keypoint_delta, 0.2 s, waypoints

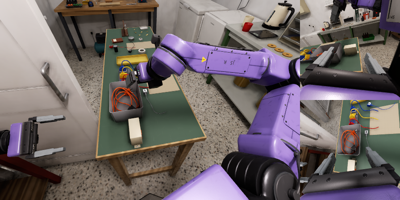R -30 315 377, -39 77 50, 89 19 41, 94. L -299 402 212, 94 17 29, 20 40 -90, 94. Base. Camera 592, 0 74 67, 100 0 0

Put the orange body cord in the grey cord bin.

done
